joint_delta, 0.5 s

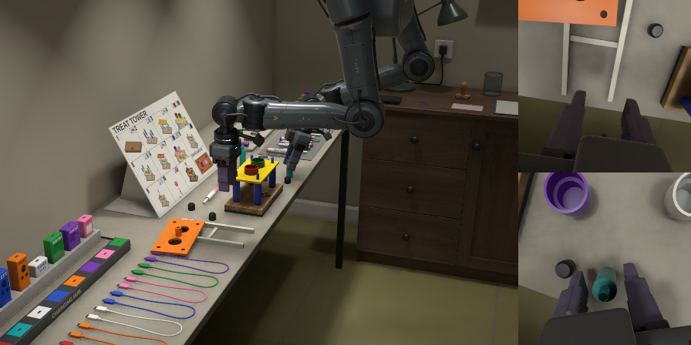R joints -30 6 -9 101 -11 -52 -9, 280 -168 47, 28 17 -94, 50 -87 0, 40. L joints -18 -1 6 112 6 -93 -12, 322 290 151, 0 0 -100, 0 -100 0, 40. Torso joints 639. Base. Camera -352 2002 926, 30 -88 -37, -95 -32 0

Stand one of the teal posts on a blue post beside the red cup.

R499500500502500499500478 B500500500
